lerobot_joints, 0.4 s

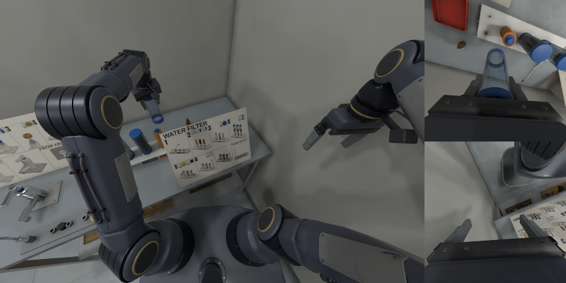R joints 34 -20 16 99 -14 93 -20, 260 -358 382, 0 0 -100, 0 100 0, 110. L joints -26 39 -34 65 -9 67 33, 611 245 282, 23 15 -96, -54 84 0, 57. Torso joints 575. Base. Camera 46 -6 720, 59 -4 -80, -7 -100 0
{"right_j1.pos": 33.8, "right_j2.pos": -19.7, "right_j3.pos": 15.9, "right_j4.pos": 98.9, "right_j5.pos": -13.7, "right_j6.pos": 93.5, "right_j7.pos": -20.0, "right_grip.pos": 100, "left_j1.pos": -26.3, "left_j2.pos": 38.6, "left_j3.pos": -34.1, "left_j4.pos": 65.1, "left_j5.pos": -8.5, "left_j6.pos": 67.1, "left_j7.pos": 33.5, "left_grip.pos": 52, "t1.pos": 575.1, "forward.pos": 0.0, "left.pos": 0.0, "turn_left.pos": 0.0}

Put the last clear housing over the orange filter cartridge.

{"right_j1.pos": 33.8, "right_j2.pos": -19.5, "right_j3.pos": 16.0, "right_j4.pos": 98.8, "right_j5.pos": -13.7, "right_j6.pos": 93.4, "right_j7.pos": -19.9, "right_grip.pos": 100, "left_j1.pos": -37.6, "left_j2.pos": 33.3, "left_j3.pos": -42.9, "left_j4.pos": 74.0, "left_j5.pos": -12.3, "left_j6.pos": 71.6, "left_j7.pos": 58.5, "left_grip.pos": 46, "t1.pos": 575.1, "forward.pos": 0.0, "left.pos": 0.0, "turn_left.pos": 0.0}
